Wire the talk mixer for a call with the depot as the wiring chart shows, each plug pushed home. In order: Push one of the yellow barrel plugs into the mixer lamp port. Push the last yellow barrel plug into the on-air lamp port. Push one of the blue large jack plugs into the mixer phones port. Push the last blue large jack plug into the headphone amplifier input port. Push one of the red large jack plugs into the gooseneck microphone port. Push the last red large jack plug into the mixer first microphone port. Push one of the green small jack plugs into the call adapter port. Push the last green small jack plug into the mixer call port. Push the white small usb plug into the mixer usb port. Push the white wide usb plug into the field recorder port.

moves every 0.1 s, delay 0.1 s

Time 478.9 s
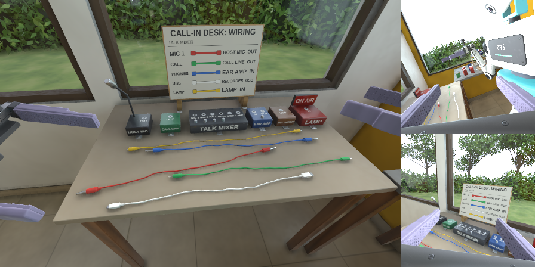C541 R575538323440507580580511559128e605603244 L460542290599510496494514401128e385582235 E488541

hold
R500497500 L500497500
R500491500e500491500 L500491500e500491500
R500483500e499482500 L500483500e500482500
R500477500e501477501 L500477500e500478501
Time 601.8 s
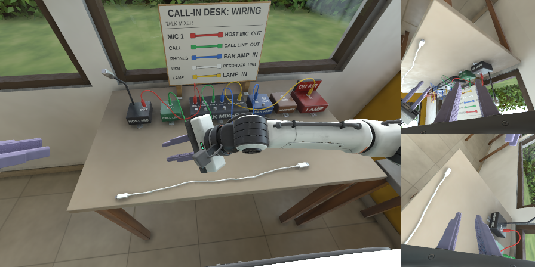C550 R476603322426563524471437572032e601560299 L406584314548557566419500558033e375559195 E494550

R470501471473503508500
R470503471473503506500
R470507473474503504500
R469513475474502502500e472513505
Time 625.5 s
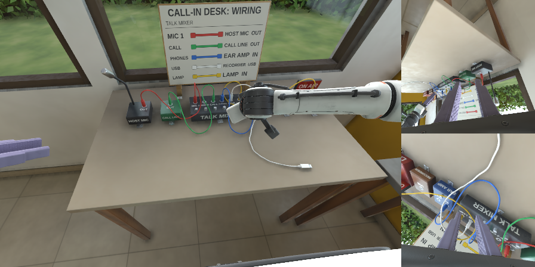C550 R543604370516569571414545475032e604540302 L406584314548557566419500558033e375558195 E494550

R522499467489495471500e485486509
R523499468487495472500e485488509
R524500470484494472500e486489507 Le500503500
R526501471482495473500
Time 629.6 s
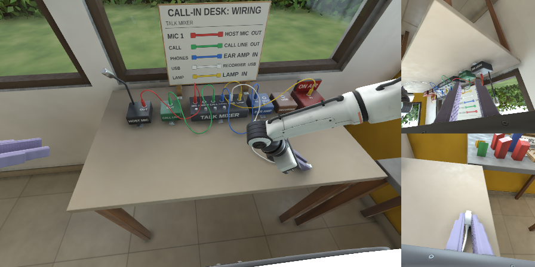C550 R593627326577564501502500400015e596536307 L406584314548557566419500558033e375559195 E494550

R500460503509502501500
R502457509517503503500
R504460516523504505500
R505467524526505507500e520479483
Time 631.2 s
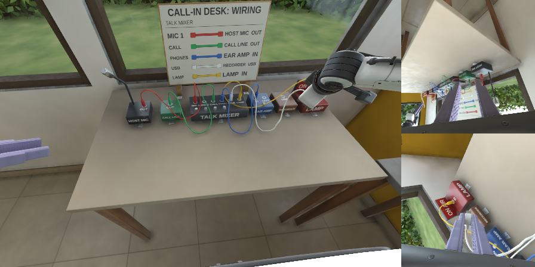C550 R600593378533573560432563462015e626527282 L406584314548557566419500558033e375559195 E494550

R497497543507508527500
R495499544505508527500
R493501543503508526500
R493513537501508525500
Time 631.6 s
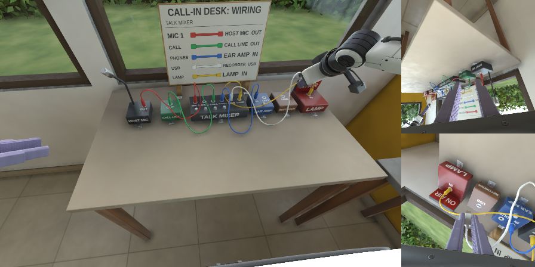C550 R600592397511575565408533478015e623529286 L406584314548557566419500558033e375559195 E494550

R493526529499507522500e480515521
R495535516499505514500e485515515
R497536504499503507500
R498529499500501503500
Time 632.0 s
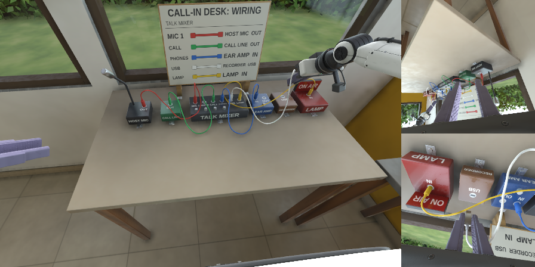C550 R598601410495577564401503488015e615536294 L406584314548557566419500558033e375559195 E494550

R499517499
R500508500
R500503500
hold
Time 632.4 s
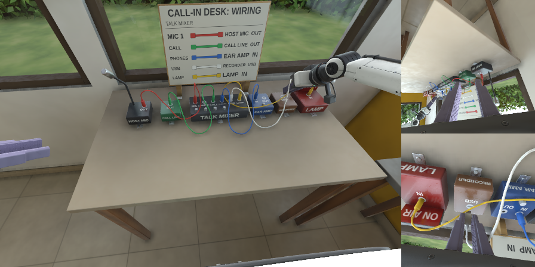C550 R597610410493576564401500489015e614540295 L406584314548557566419500558033e375559195 E494550

hold
R501503499
R502507498499500500500
R502508498
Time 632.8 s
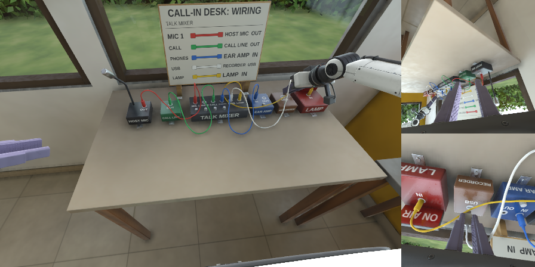C550 R598611409493577564401500489015e614540295 L406584314548557566419500558033e375559195 E494550

R499506500
R495503503
R491501505
R490500506
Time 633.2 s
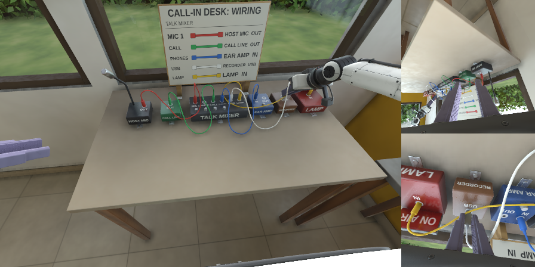C550 R596613410493577563401500489015e613541295 L406584314548557566419500558033e375559195 E494550

R491500506
R491500506
R492500505
R495500503
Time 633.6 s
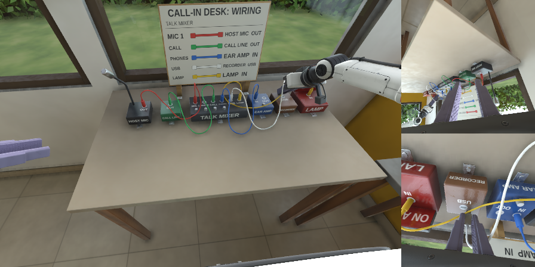C550 R592613412493577563401500489015e610542298 L406584314548557566419500558033e375559195 E494550

R499499501
R506497497
R510494494
R512493492
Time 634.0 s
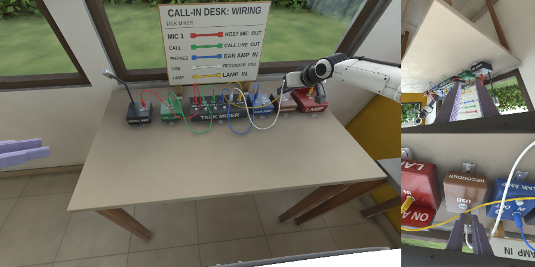C550 R593613412493577563401500489015e610542298 L406584314548557566419500558033e375559195 E494550

R511494493
R507497496
hold
hold
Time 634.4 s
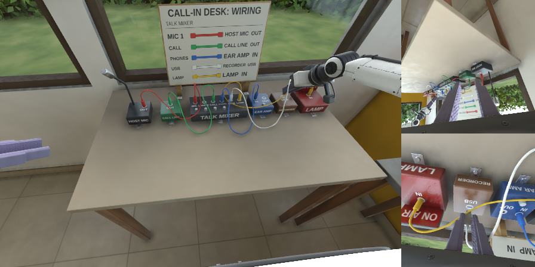C550 R597610410493577563401500489015e614540295 L406584314548557566419500558033e375559195 E494550

hold
hold
R500504499
R499510499501500501500
R499512500
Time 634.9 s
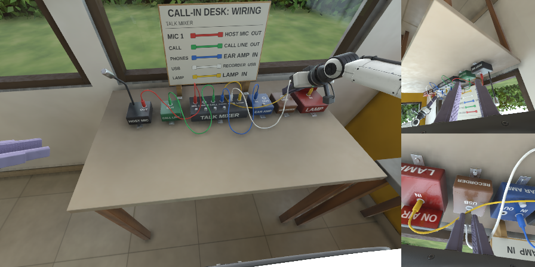C550 R597613409493577564401500489015e614541295 L406584314548557566419500558033e375559195 E494550

R500509500
R500508500500499500500
R501510500500497500500
R501511500499496500500
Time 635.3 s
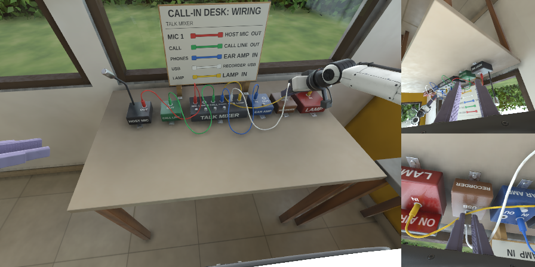C550 R597614410492576565401499488015e614543295 L406584314548557567419500558033e375559196 E494550

R500512500
R499513500498501499500
R499514500498503499500
R499514499497504499500
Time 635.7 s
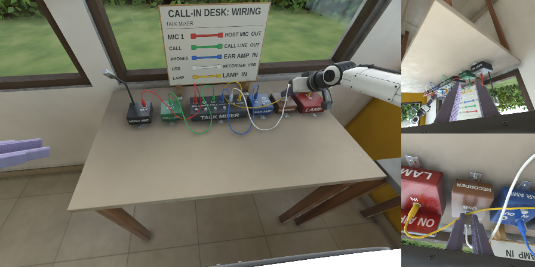C550 R597615410491575565401499487015e614544295 L406584314548557567419500558033e375559196 E494550

R499511499497504500500
R500512499498504500500
R501513498498502500500
R501514498497499500500
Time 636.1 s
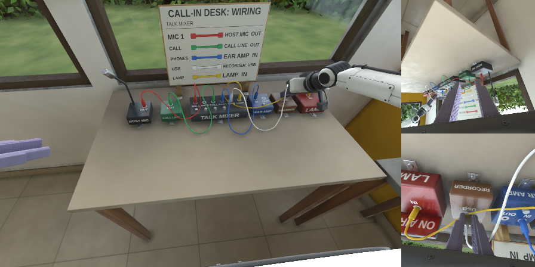C550 R597616410495575566400500493015e613543296 L406584314548557567419500558033e375559196 E494550

R500515498497497500500
R500515498497496499500
hold
hold
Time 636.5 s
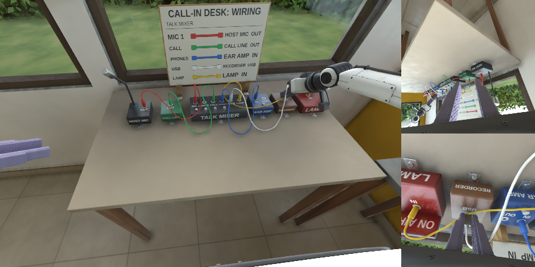C550 R597616410493575565401500489015e614544296 L406584314548557567419500558033e375559196 E494550

hold
R500502500497500500500
R500501500
hold
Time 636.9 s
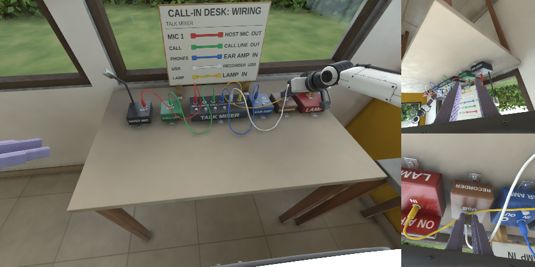C550 R597616410493577564401500489015e613543295 L406584314548557566419500558033e375559195 E494550

hold
R500501500499500500517
hold
R500501500500500500500
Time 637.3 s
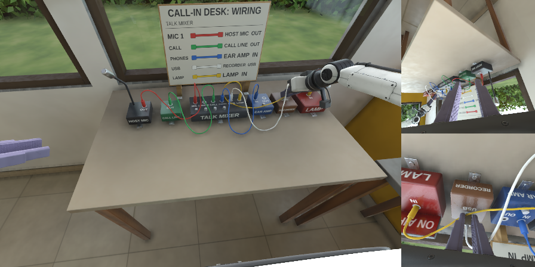C550 R597616410493577563401500489015e613543296 L406584314548557566419500558033e375559195 E494550

hold
hold
R500500500
R500498498
